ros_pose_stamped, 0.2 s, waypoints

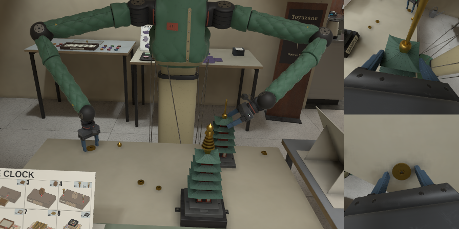R 476 -475 16, -1 0 -100, 76 -64 0, 68. L 535 256 237, -2 -81 -59, -100 3 0, 92. Base. Camera 1816 -12 889, -90 -1 -44, -2 100 3
right_pose: {position: {x: 0.4757, y: -0.4752, z: 0.0164}, orientation: {x: -0.907, y: -0.422, z: 0.003, w: 0.001}}
right_gripper: {position: 0.0682}
left_pose: {position: {x: 0.5347, y: 0.2560, z: 0.2367}, orientation: {x: 0.620, y: -0.639, z: 0.317, w: 0.327}}
left_gripper: {position: 0.0919}
base: {forward: 0.0000, left: 0.0000, turn_left: 0.000}

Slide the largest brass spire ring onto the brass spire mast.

right_pose: {position: {x: 0.4756, y: -0.4750, z: 0.0144}, orientation: {x: -0.907, y: -0.421, z: 0.002, w: 0.001}}
right_gripper: {position: 0.0382}
left_pose: {position: {x: 0.5348, y: 0.2557, z: 0.2366}, orientation: {x: 0.620, y: -0.638, z: 0.318, w: 0.328}}
left_gripper: {position: 0.0869}
